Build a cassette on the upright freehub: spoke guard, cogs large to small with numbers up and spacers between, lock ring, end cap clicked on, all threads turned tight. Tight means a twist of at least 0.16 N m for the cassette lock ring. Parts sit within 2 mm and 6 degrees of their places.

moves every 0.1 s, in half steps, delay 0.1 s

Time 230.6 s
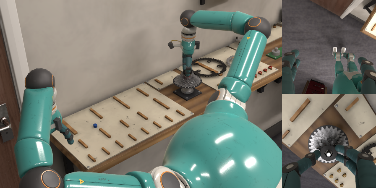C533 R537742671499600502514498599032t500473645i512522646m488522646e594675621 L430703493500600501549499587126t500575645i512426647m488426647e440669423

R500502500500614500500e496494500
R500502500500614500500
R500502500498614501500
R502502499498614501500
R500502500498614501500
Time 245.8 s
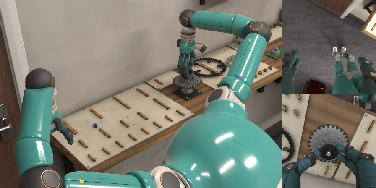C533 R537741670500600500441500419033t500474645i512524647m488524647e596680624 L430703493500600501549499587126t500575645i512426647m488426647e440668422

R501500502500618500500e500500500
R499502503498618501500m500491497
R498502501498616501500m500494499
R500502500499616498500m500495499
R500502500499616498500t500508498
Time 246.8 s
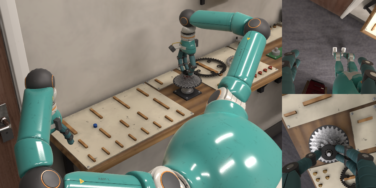C533 R537741670500600500468500595031t500475645i512522646m488522647e594677623 L430703493500600501549499587126t500575645i512426647m488426647e440668422

R500502500498616501500t500504499i500497499m500496499
R500502500498616501500
R500502500497616499500
R500502500499616498500
R499502498500616500500
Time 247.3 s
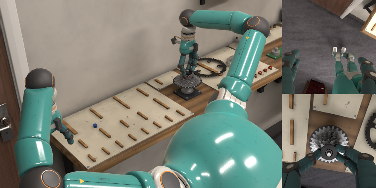C533 R537741671500600500569500573031t500474645i512522646m488523647e593675622 L430703493500600501549499587126t500575645i512426647m488426647e440668422

R499502498500616500500
R499502498498616501500
R500502500498608501500
R500502500500568500500
R499502498500524500500
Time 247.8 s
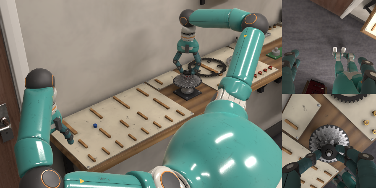C533 R537741671500600500597500475031t500474645i512522646m488523646e591671620 L430703493500600501549499587126t500575645i512426647m488426647e440668422

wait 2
Rt500502500i500498500m500498500
Rt500501500i500500501m500500501
Rt500499500i500502500m500502500
Rt500497500i500503500m500503500
Rt500496500i500504500m500504500
R500502500t500496500i500504500m500505500
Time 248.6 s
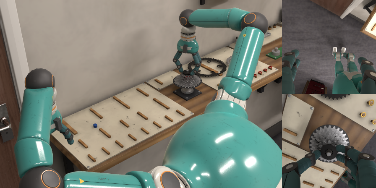C533 R537741670500600500593500465035t500472645i512524646m488524646e591670620 L430703493500600501549499587126t500575645i512426647m488426647e440668422

Ri500504500m500505500
Ri500504500
Ri500504500m500503500
Ri500502500
R500498500500474500500
R500498500500428500500
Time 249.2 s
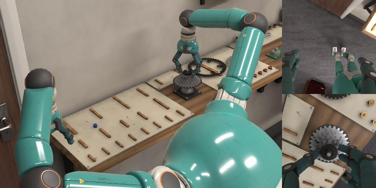C533 R537742670500600500594500465044t500469645i512529646m488529646e591670620 L430703493500600501549499587126t500575645i512426647m488426647e440668422

R500498500501396502500
R500500500501386502500
R500500500502384499500
R500500500502384499500
R500500500500384500500
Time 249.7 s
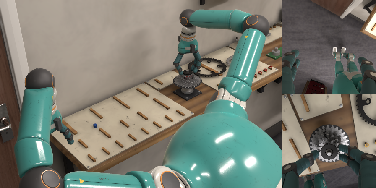C533 R537741670500600500586500551044t500469645i512529646m488530646e593673621 L430703493500600501549499587126t500575645i512426647m488426647e440668422

R500500500500384500500
R500500500501384502500
R500500500501384502500
R500500500502386499500
R500500500502384499500
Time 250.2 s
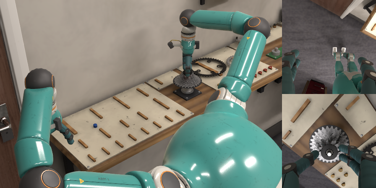C533 R537741670499600500494500600044t500469645i512529646m488530646e594676622 L430703493500600501549499587126t500575645i512426647m488426647e440668422

R500500500500384500500e503516507
R500500500500384500500
R501500502502384499500
R500500500502386499500
R500500500500384500500
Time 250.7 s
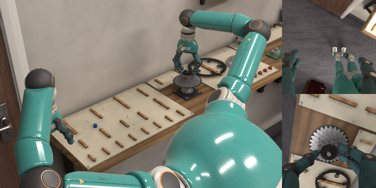C533 R537741670500600500409500541044t500469645i512529646m488530646e595679623 L430703493500600501549499587126t500575645i512426647m488426647e440669422

R500500500500384500500
R500500500500384500500
R500500500500384500500
R500500500501384502500
R500500500501384502500
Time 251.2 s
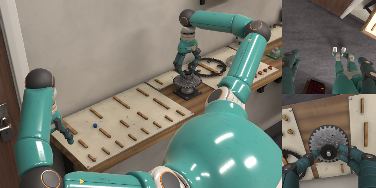C533 R537741670500600500421500439044t500469645i512529646m488530646e595680624 L430703493500600501549499587126t500575645i512426647m488426647e440669423

R500500500502384499500
R500502500502384499500
R500500500500384500500
R500500500500386500500e501512506
R500500500500410500500
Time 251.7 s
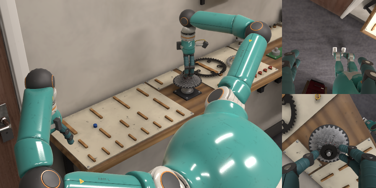C533 R537741670500600500518500402044t500469645i512529646m488530646e596681624 L430703493500600501549499587126t500575645i512426647m488426647e440669423

R500500500500456500500
R500500500
hold
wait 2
R500502500t500504500i500496500m500496500
Rt500505500m500495500
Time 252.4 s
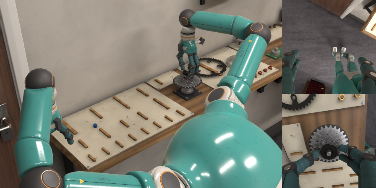C533 R537741670500600500555500417044t500469645i512529646m488530646e596682625 L430703493500600501549499587126t500575645i512426647m488426647e440669422

Ri500496500
Rt500505500i500496500m500495500
Rt500499500i500496500m500495500
Rt500499500i500501500
Rt500503499i500499500m500499500
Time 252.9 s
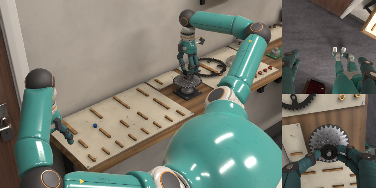C533 R537742670500600500555500417035t500473646i512525646m488525647e596682625 L430703493500600501549499587126t500575645i512426647m488426647e440669422

Rt500508498i500497499m500496499
R500500500501508502500i500496499
R500500500500548500500t500506499
R500500500500592500500
R500500500500612500500t500507498i500495499m500495498
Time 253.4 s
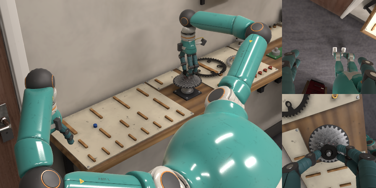C533 R537742670500600500533500406035t500474645i512525646m488525647e596682625 L430703493500600501549499587126t500575645i512426647m488426647e440669423

R500502500500616500500t500508498m500494498
R500502500497616499500t500506499i500498500m500496499
R502502499497616499500m500499500
R502502499500616500500
R501502497500616500500
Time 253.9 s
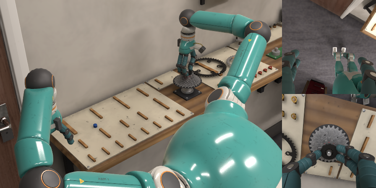C533 R537741671500600500432500426032t500475645i512524646m488523646e595680624 L430703493500600501549499587126t500575645i512426647m488426647e440669423

R499502498498616501500e500500500
R499502498498616501500
R499502498498616501500
R499502498499616498500
R499502498499616498500
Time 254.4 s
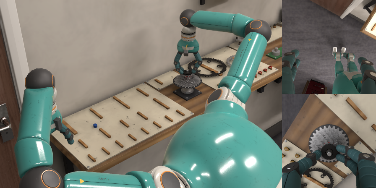C533 R538741671500600500403500526032t500475646i512524646m488523646e595679623 L430703493500600501549499587126t500575645i512426647m488426647e440669423

R497502499498614501500
R497502499498614501500
R498502501500616500500
R498502501500616500500e499498498
R498502501500616500500
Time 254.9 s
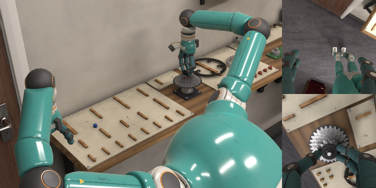C533 R538741670500600500477500597032t500475646i512524646m488523646e594677623 L430703493500600501549499587126t500575645i512426647m488426647e440669422

R498502501498616501500
R498502501498616501500
R498502501500616500500
R500502500500616500500
R501502502500616500500
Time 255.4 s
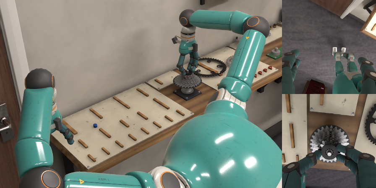C533 R537741670500600500576500566032t500475645i512524646m488524646e593675622 L430703493500600501549499587126t500575645i512426647m488426647e440669423

R501502502498616501500t500506498i500495499m500496499
R501502502498618501500e495492498
R501502502499610498500
R500502500499568498500
R500502500500524500500
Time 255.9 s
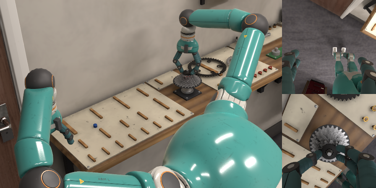C533 R537741670500600500595500469031t500476645i512524646m488523646e592672621 L430703493500600501549499587126t500575645i512426647m488426647e440669423

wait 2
Rt500503500i500498500m500498500
Rt500499500i500500501m500501500
Rt500498500i500502500m500502500
Rt500497500i500503500m500503500
Rt500496500i500504500m500504500
Rt500496500i500505500m500504500
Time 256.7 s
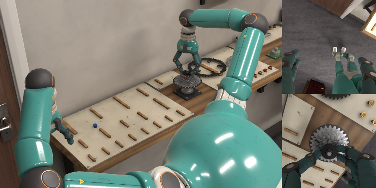C533 R537741670500600500594500465034t500474645i512525646m488525646e591671620 L430703493500600501549499587126t500575645i512426647m488426647e440669423

Ri500505500m500504500
Ri500505500m500502500
Rt500499500i500502500
R500500500m500501500
R500498500500476500500t500499500
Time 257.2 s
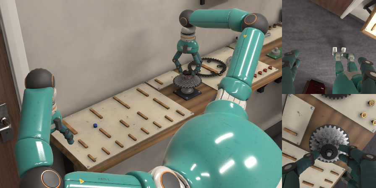C533 R537742670500600500594500465043t500470645i512530646m488529646e591671620 L430703493500600501549499587126t500575645i512426647m488426647e440669423

R500492500500432500500
R500490500500402500500
R500494500500392500500
R501498502501392502500
R500500500501392502500
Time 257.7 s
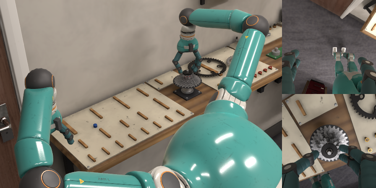C533 R537740670500600500593500538044t500469645i512530646m488530646e593673621 L430703493500600501549499587126t500575645i512426647m488426647e440669423

R500500500502392499500
R500500500502390499500
R500500500500390500500
R500500500500392500500
R500500500500392500500
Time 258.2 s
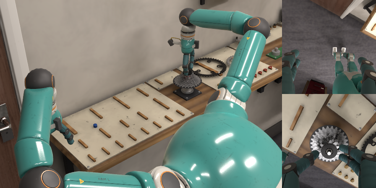C533 R537740670500600500516500599044t500469645i512530646m488530646e594676622 L430703493500600501549499587126t500575645i512426647m488426647e440669423

R500500500500392500500
R500500500501392502500
R502502499501392502500
R500500500502392499500
R500500500502390499500
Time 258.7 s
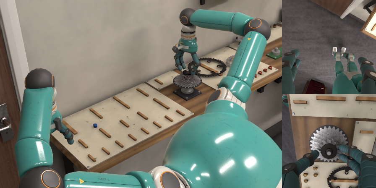C533 R537740670500600500424500565044t500469645i512530646m488530646e595678623 L430703493500600501549499587126t500575645i512426647m488426647e440669423

R500500500500390500500
R500500500500392500500
R500500500500392500500e504512505
R500500500500392500500
R500500500501392502500
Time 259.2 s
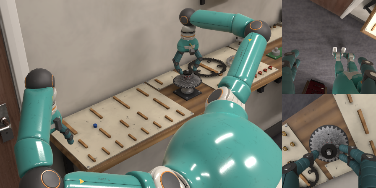C533 R537740670500600500405500469044t500469645i512530646m488530646e595680624 L430703493500600501549499587126t500575645i512426647m488426647e440669422

R500500500503392501500
R500500500502390499500
R500500500500390500500
R500500500500416500500
R500500500500460500500
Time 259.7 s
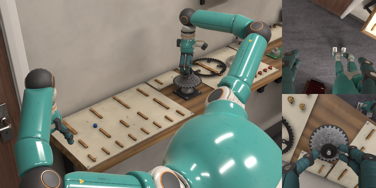C533 R537740670500600500475500403044t500469645i512530646m488530646e596681624 L430703493500600501549499587126t500575645i512426647m488426647e440669422

hold
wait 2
Rt500504500i500496500m500496500
R501502502t500505500i500495500m500495500
hold
R500500500t500505500i500495500m500496500
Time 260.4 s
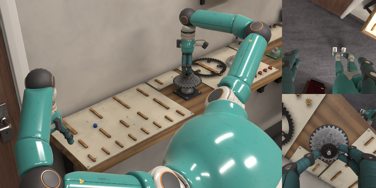C533 R537740671500600500484500401039t500472645i512528646m488527646e596681624 L430703493500600501549499587126t500575645i512426647m488426647e440669422

Rt500505500i500496500m500496500
Ri500496500m500496500
Rt500505500i500496500m500496500
Rt500505500i500496500m500496500
Ri500496500m500496500
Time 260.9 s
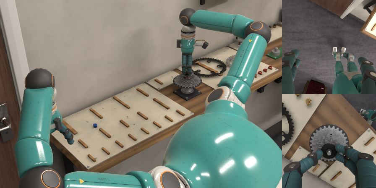C533 R537740671500600500484500401026t500479645i512521646m488521646e596681624 L430703493500600501549499587126t500575645i512426647m488426647e440669422

Rt500505500i500496500m500496500
Rt500505500i500499500m500501500
Rt500505500i500501500m500501500
Rt500504499i500496499m500496499
Rt500513494i500488496m500488496
Rt500522489i500481493m500480493
Rt500525486i500478491m500478491
R500504500
R500516500
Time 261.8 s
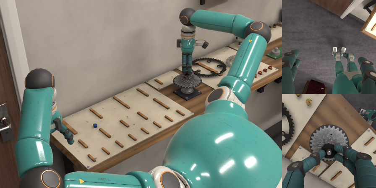C533 R537740671500600500484500401019t500483646i512519647m488519647e596681624 L430703493500600501549499587126t500575645i512426647m488426647e440669422

R498528501500506500500
R498528501499544498500
R498528501497586499500
R498528501497606499500
R498528501497610499500e497504503
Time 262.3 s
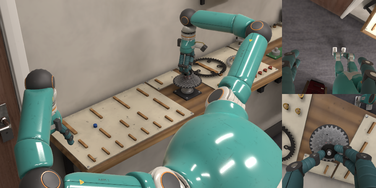C533 R537740670499600501444501417020t500483645i512519647m488519647e596680624 L430704493500600501549499587126t500575645i512426647m488426647e440669422

R499528503496610500500
R499528503496610500500
R499526503496610500500
R499526503496612500500
R499526503497610499500
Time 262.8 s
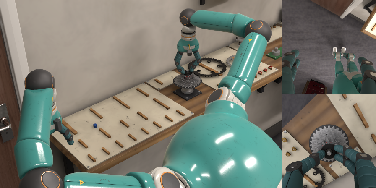C533 R537740670500600501400500504020t500483644i512519647m488520647e595680624 L430704493500600501549499587126t500575645i512426647m488426647e440669422

R499526503497610499500
R499526503498610501500
R499526503498610501500
R499526503498610501500e498502501
R499526503497612499500
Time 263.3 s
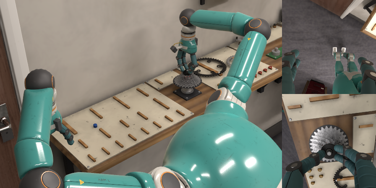C533 R537741670500600501452499588020t500483644i512519647m488520647e595677623 L430703493500600501549499587126t500575645i512426647m488426647e440669422

R499526503497612499500
R499526503497610499500
R499526503498610501500
R501526502498612501500
R501526502497612499500
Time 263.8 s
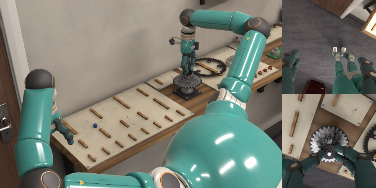C533 R537741671499600501550500587020t500483644i512519647m488521647e594676622 L430703493500600501549499587126t500575645i512426647m488426647e440669423

R506524499497606497500t500525488i500480492m500477492
R508508494495568498500t500518493i500488495m500482495
R509492487495526498500t500504498i500501499m500493499
R509490485t500493501i500510501m500500501
R509492485497504499500t500491501i500512502m500502500
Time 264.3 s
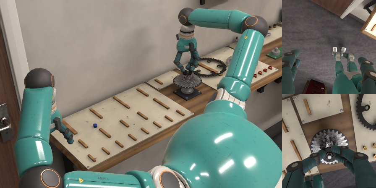C533 R537740672500600500590500544014t500486644i512512644m488520646e592674622 L429704494500600501549500587126t500575645i512426647m488426647e440669423

Rt500490502i500510502
hold
hold
hold
R484482490500488500500
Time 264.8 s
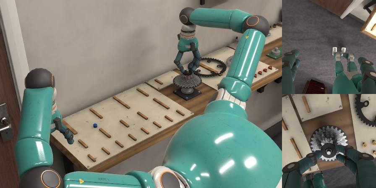C533 R537739671500600500591500543030t500476645i512523647m488523646e593674621 L430703494500600501549499587126t500575645i512426647m488426647e440669423

R466468478500472500500
R441478463500450500500
R420496451500432500500
R409506445500424500500
R408512443500424500500
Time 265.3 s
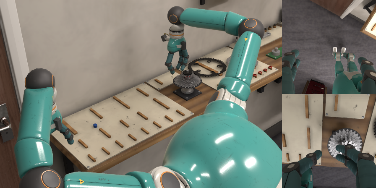C533 R523735662500600500565500576031t500476645i512523647m488523646e590678626 L430703493500600501549499587126t500575645i512426647m488426647e440669423

R409516445500426500500e440590556
R409520445500426500500e421588549
R409522445500426500500e412582538
R411524444500426500500e406568526
R411522444501426502500e412538514
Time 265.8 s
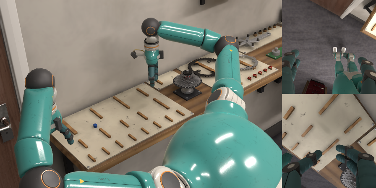C533 R497740647500600500499500600031t500476645i512523647m488523646e571701640 L430703493500600501549499587126t500575645i512426647m488426647e440669423

R409522445501424502500e412518505
R409522445500426500500e413506498
R411524444500426500500e411510493
R411522444499426503500e413506487
R411526446499426503500e410508482
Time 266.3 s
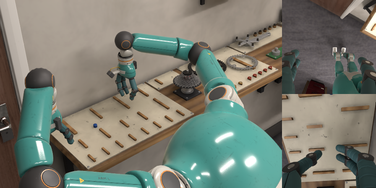C533 R473746632500600500434500575031t500476645i512523647m488523646e546707641 L430703493500600501549499587126t500575645i512426647m488426647e440668422

R410520447501426502500e410512476
R411522444501426502500e406516468
R411524444501426502500e410516462
R418526450501430502500
R444532464501450502500
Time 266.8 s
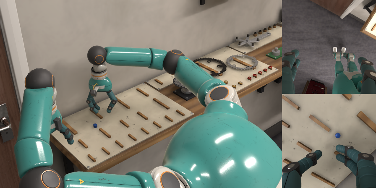C533 R448752617500600500401500515031t500476645i512523647m488523646e521711633 L430703493500600501549499587126t500575645i512426647m488426647e440669423

R469536481501474502500
R489524494501490502500
R497510499
hold
hold
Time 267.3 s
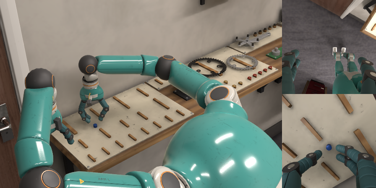C533 R442758613499600500400499496031t500476645i512523647m488523646e513714629 L430703493500600501549499587126t500575645i512426647m488426647e440669423

R502516499
R501534497
R501534497
R500524500
hold
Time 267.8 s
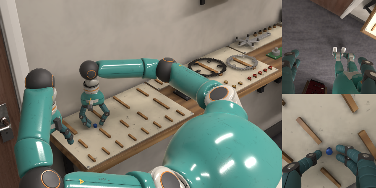C533 R442764613499600501400499496031t500476645i512523647m488523646e514717629 L430703493500600501549499587126t500575645i512426647m488426647e440669423

R500504500
Rt500504500i500496500m500496500
Ri500495500
Rt500504500m500496500
Rt500504500i500495500m500496500
Rt500504500i500495500m500496500
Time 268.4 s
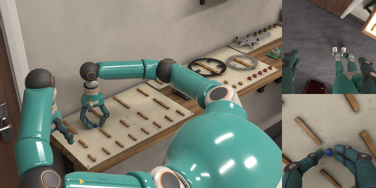C533 R442765613499600500400499496024t500479645i512519647m488520646e514718629 L430703493500600501549499587126t500575645i512426647m488426647e440669423

Rt500504500i500495500m500496500
Rt500504500i500495500m500496500
Rt500504500i500495500m500496500
Rt500504500i500495500m500496500
Rt500504500i500495500m500496500
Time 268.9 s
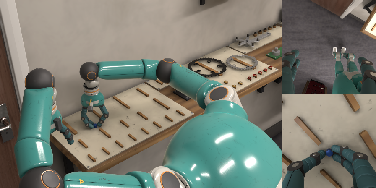C533 R442765613499600500400499496012t500485645i512513647m488515646e514718629 L430703493500600501549499587126t500575645i512426647m488426647e440669423

Rt500504500i500495500m500496500
Rt500499500i500494500m500498500
Rt500503499i500498499m500498499
Rt500506497i500496497m500496498
Rt500508497m500497498
